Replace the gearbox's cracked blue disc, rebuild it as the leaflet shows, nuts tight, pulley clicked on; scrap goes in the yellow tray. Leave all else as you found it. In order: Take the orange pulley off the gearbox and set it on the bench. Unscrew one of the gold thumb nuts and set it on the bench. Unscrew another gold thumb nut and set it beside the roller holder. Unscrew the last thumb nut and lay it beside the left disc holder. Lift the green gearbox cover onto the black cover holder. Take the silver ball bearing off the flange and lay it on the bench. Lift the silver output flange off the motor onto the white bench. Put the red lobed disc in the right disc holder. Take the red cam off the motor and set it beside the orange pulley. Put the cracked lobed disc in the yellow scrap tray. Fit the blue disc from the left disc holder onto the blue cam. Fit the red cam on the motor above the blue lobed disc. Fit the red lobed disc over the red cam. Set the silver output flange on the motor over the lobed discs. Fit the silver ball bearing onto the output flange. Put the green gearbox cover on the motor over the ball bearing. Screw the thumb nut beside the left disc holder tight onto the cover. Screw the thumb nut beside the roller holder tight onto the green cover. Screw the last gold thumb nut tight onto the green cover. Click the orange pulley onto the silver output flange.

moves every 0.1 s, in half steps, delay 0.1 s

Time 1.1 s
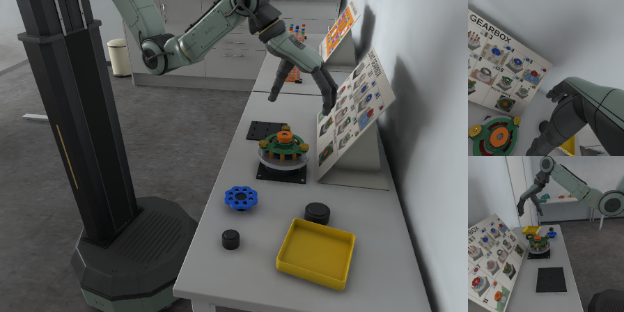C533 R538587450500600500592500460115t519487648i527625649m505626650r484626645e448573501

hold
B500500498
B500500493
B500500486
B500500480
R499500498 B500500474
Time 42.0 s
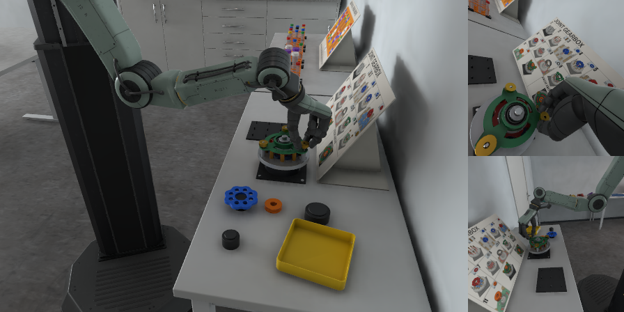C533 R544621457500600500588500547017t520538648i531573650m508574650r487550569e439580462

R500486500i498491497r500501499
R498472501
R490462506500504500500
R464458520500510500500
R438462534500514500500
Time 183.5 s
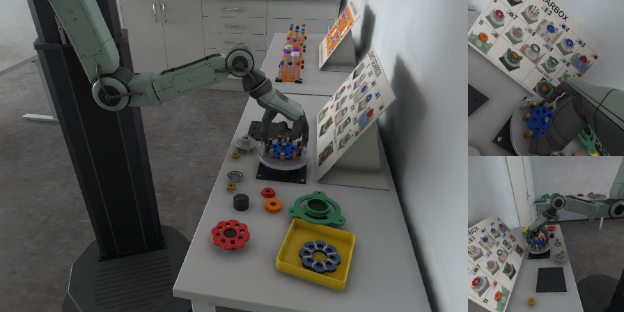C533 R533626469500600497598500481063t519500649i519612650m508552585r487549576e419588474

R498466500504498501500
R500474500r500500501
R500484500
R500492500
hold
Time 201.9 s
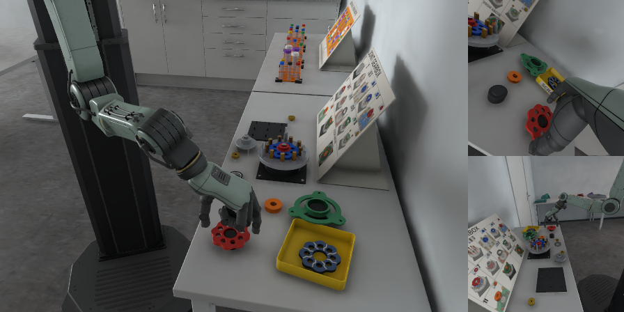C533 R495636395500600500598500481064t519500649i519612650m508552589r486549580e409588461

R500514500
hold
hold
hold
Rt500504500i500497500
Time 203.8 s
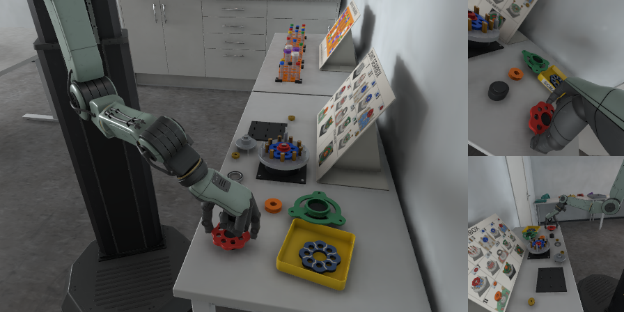C533 R495640395500600500598500481054t520507649i519606650m508552581r486549573e409588461

R500498500
R500492500m500501497r500501497
R502482500
R501472502
R508462518
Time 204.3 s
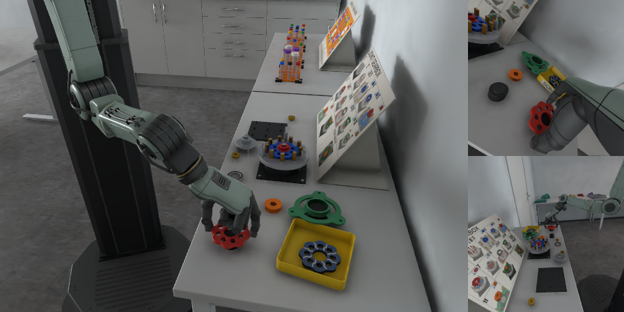C533 R495638395500600500598500481054t519507649i519606650m508553577r486551569e409588461

R520454542
R533452564
R541458581
R545464592
R546468594
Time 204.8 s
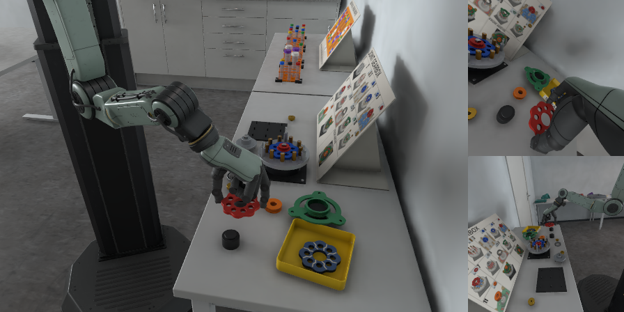C533 R502626408500600499598500481054t519507649i519606650m508553577r486551568e409589465

R548472595
R548476595
R548478595
R550480597
R550484597
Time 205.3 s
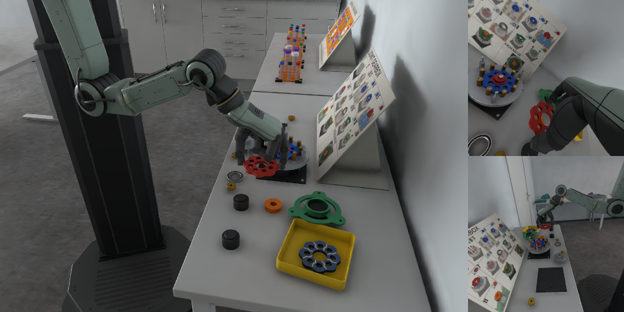C533 R515618435499600499598500480054t519507649i519606650m508553577r486551568e411589469

R550486597
R547490592
R542492585
R535498573
R529504557
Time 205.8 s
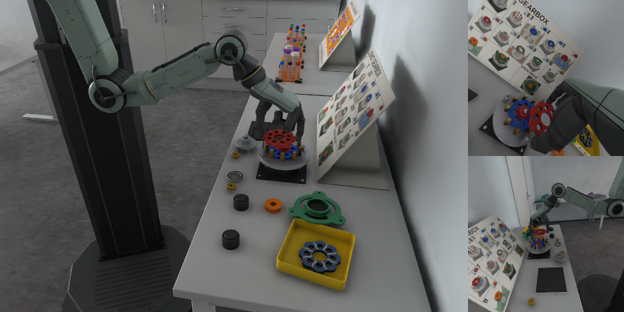C533 R529615461499600499598500481054t519507649i519606650m508553577r486551568e418588472

R517516537
R506532516
R501534502
R500526500
R498516500
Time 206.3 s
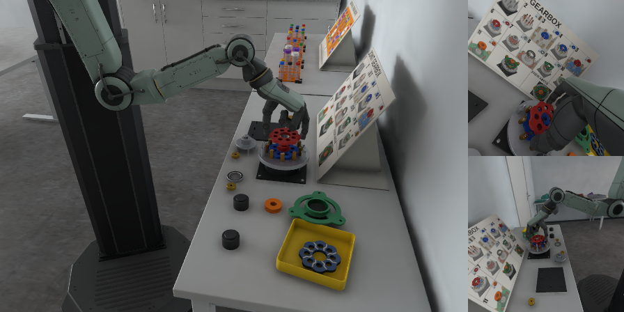C533 R533621469499600500598500481054t519507649i519606650m508553577r486551568e420587474

hold
hold
hold
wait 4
R500506500
R500514500500500502500
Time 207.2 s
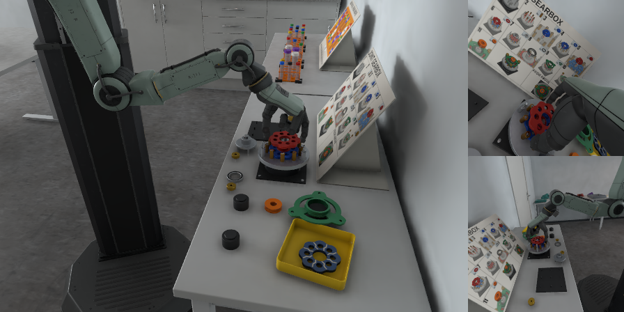C533 R533623469500600500598500481054t519507649i519606650m508553577r486551568e419587474

R500518500
R500514500
R500508500t499511499i501489500m500501499r500501499
hold
hold
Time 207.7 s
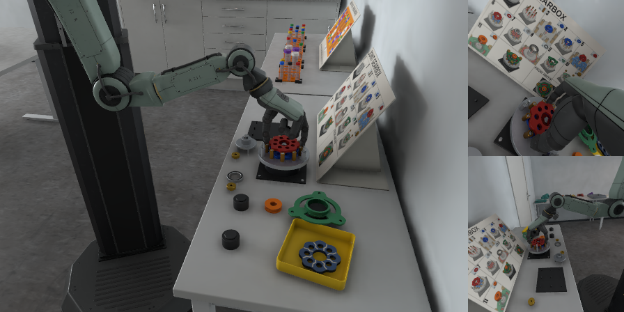C533 R533627469499600500598501481054t519507649i519606650m508554577r486551568e419588474

hold
R500504500
R500510500
R498512500
R500508500
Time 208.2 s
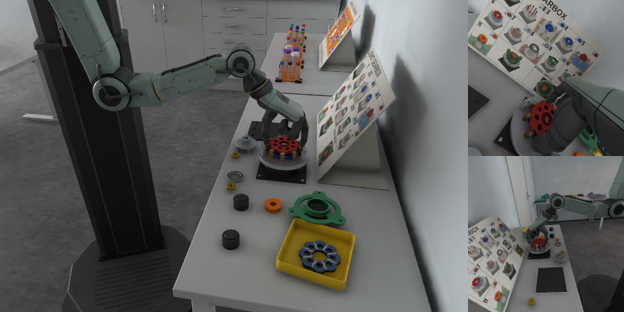C533 R533628469499600500598501481055t518506648i519606650m508554576r486552567e419588474

R500504500
Rt501512500
hold
hold
R500500500500498500500t501506500i501495500
Rt499500500i500499500
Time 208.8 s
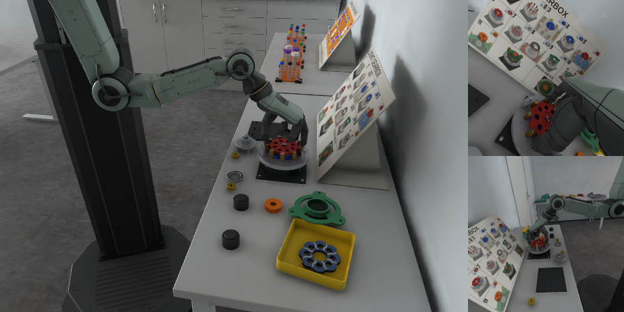C533 R533629469499600500598501481055t518507648i519606650m508554576r486552567e418588474

R500500500500500500500t500499500i500501500
R500500500500502500500
Rt500499500i500501500
Rt500499500i500501500
Rt500495500i500505500m500500501r500500501
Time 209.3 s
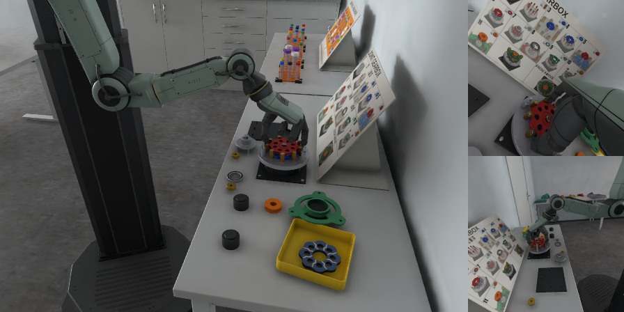C533 R533629469499600500598501481058t518505648i520608650m508554576r486552567e418588474

R500496500t501495500m500499506r500498505
R500486500i500503500m500500507r500499506
R500472500t501499500i500499500m500500507r500499506
R500460500500500498500i500499500m500500507r500499506
R500458500m500499506r500498505
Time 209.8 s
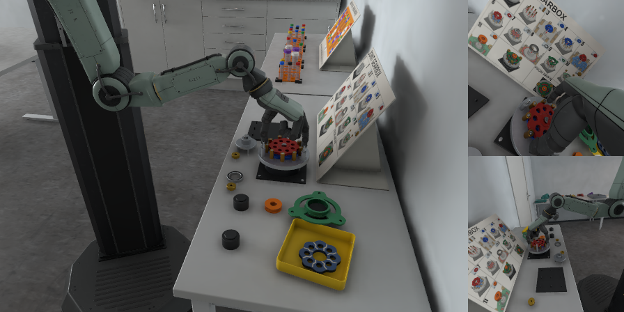C533 R533626469499600499598501481064t519500648i520612650m508554583r486551573e419588474

R500464500m500499505r500498504
R500474500r500499503
R500488500
R500496500
hold
